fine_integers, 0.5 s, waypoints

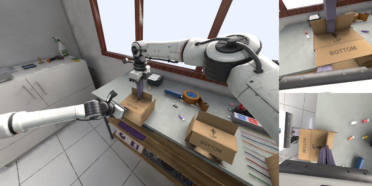R 594 -68 123, 0 -1 -100, 76 -65 1, 2. L 577 -2 37, 55 -58 -60, -72 -69 0, 0. Base. Head -7 38. Camera 154 -10 479, 78 -9 -61, -12 -99 0
59382,-6801,12277,28484,13049,-30,206,57683,-240,3746,23277,-9967,11600,0,0,0,0,-1200,6612

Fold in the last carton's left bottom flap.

59364,-6722,11579,28530,13094,13,2,50938,-301,5142,22913,-10461,11411,55,2,5,1,-1198,6612
